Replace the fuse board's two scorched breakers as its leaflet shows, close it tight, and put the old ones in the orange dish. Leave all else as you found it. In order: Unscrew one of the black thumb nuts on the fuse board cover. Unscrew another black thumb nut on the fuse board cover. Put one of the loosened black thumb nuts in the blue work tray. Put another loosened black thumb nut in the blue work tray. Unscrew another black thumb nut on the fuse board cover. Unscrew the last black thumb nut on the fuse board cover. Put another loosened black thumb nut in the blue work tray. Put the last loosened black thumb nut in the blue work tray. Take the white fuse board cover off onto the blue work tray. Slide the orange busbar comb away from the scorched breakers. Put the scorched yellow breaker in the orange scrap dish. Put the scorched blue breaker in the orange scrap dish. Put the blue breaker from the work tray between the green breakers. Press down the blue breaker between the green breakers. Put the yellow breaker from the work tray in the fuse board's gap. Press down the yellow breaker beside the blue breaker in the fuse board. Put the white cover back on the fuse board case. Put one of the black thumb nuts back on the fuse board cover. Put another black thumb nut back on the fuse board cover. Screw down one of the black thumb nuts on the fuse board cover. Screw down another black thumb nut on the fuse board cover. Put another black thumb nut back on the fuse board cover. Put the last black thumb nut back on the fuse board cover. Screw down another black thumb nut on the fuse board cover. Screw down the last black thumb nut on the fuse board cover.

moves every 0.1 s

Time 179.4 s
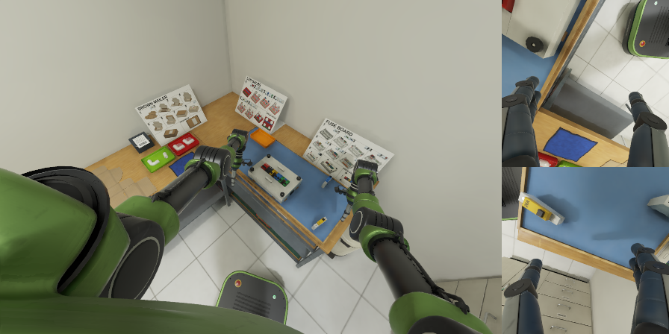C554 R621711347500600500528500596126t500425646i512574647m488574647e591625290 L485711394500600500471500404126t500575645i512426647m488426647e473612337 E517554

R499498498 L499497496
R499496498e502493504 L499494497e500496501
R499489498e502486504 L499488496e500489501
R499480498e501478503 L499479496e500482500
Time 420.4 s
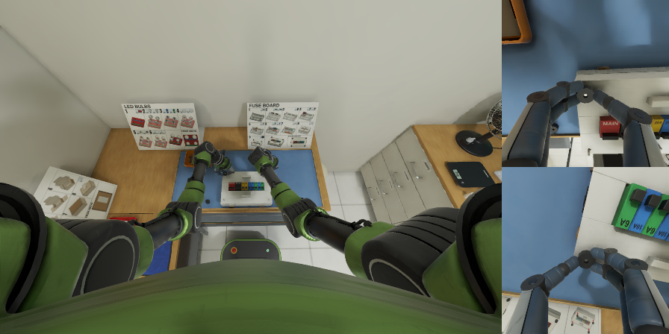C563 R528732362498600501404499473013t500484643i512516645m488512645e545645282 L467732360498600502598502478013t500518643i512489645m488487645e450646281 E500563

R499497496499577499500 L499498496498577499500
R499497496499577499500 L498498496498577499500t500478490i500515493
R499497496499577499500 L498498496498577500500
R498497496498576500500 L498498496498577500500t500479491m500517492
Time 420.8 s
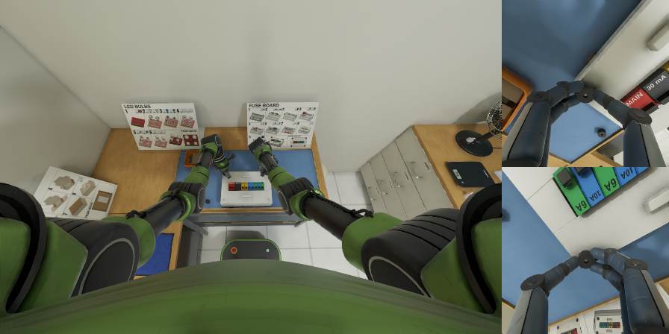C563 R528732361499600502415499552013t500483644i512515645m488512645e541636297 L467732360500600502551502414013t500518643i512489645m488487645e453639295 E500563

R498497497498576500500 L497498496498577501500
R498497497498577500500 L497498497497577501500
R498497497499577500500 L497498497498576501500
R497497498499577501500 L497498498498576501500
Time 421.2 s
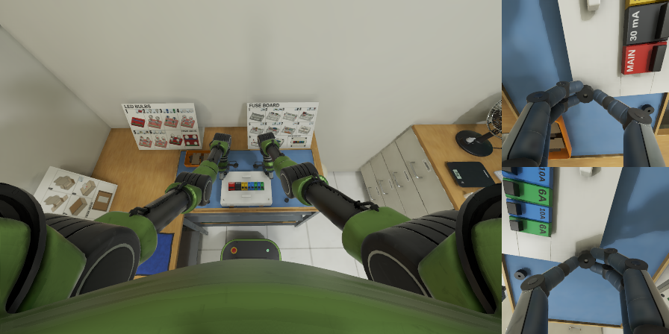C563 R528732361501600501479499598013t500484643i512516645m488512645e544630307 L467732360501600502472502404014t500518643i512488645m488487645e459635300 E500563

R497497498499577501500 L497498498499577501500
R497497499500577502500 L497498498499577502500
R498497499500577502500 L497498499499577502500
R498497499500576502500 L497498499500577502500
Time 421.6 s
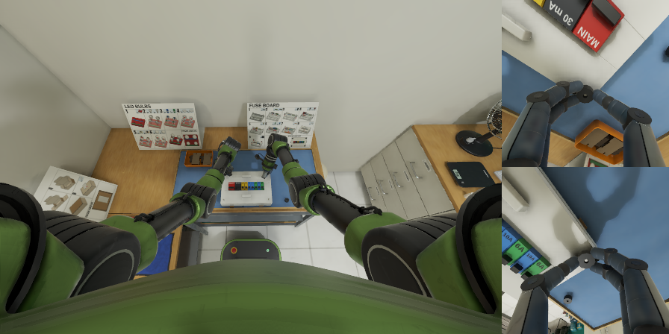C563 R528732361501600501558499582013t500484643i512516645m488512645e551637299 L467732360501600501411502455014t500518643i512488645m488486645e462641291 E500563

R498497500500576502500 L497498500500576502500
R498497500500576501500 L498498500500576501500
R499497500501577501500 L498498500501576501500
R499497500501577501500 L499498500501576501500
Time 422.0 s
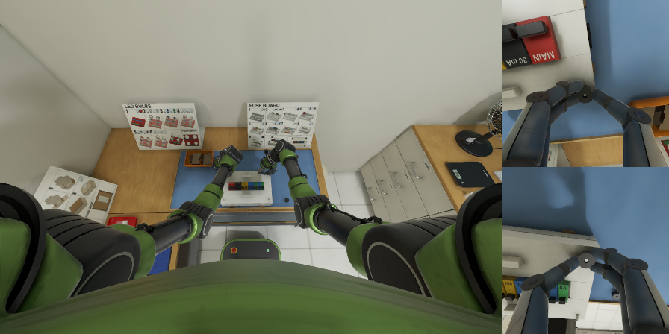C563 R528732362502600500599498514013t500484644i512516645m488512645e556646284 L467732360501600499406502534014t500518643i512488645m488486645e459647276 E500563

R500497500501576501500t500520491i500484494m500487495 L499498500502576501500t500482492
R500497500502573501500t500510497i500492498m500494498 L500498500502573501500t500491497i500507497m500509497
R501498500502568501500t500499500i500500499m500500499 L500498500502568500500t500501500i500499500m500500501
R501498500502560501500t500499500i500502500m500501500 L500499500502560500500t500501500i500498500m500498500
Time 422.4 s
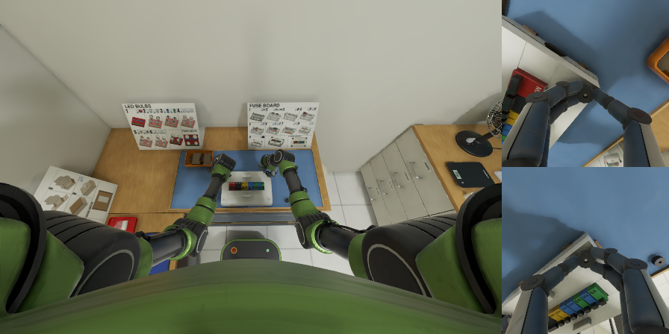C563 R528732362501600498580498439016t500482644i512516646m488513645e557650270 L467732360500600498458502591016t500519644i512487645m488485646e455651264 E500563

R500499501502542501500t500498500i500503500m500503500 L500499501502543500500t500502500i500497500m500497500
R500499501502524500500t500498499i500504500m500504500 L500499501t500502500i500497500m500496500
Lt500502500i500497500m500497500
Lt500501500
